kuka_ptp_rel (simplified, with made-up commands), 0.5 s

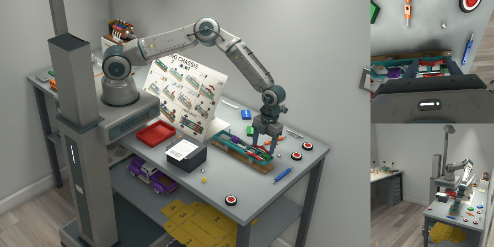R joints 43 66 -42 74 37 57 95, 295 -570 68, -13 0 -99, -3 -100 0, 69. Torso joints 580. Base. Camera -931 -1278 1134, 61 56 -57, 68 -74 0

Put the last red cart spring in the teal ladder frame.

PTP_REL {A1 0.10, A2 0.40, A3 0.21, A4 -0.03, A5 0.16, A6 -0.39, A7 -0.03}
GRIP(62.9)
